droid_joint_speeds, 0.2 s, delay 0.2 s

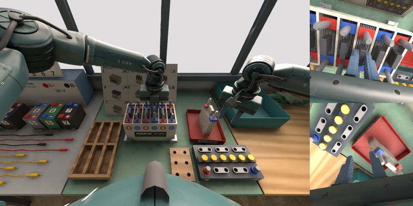R joints 93 63 -95 113 -90 88 -93, 418 -284 195, 1 -1 -100, 61 80 -1, 34. L joints 108 5 -122 79 -65 65 63, 492 2 166, 0 0 -100, 0 -100 0, 12. Torso joints 433. Base. Head 0 43. Camera 113 0 565, 73 0 -69, 0 -100 0

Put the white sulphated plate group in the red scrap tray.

[-0.16, 0.18, -0.07, 0.25, -0.18, -0.13, 0.76, 0.69, -0.04, -0.02, -0.01, -0.04, -0.01, -0.02, -0.01, 1.00, 0.000, 0.000, 0.000, 0.00, 0.00, 0.00]
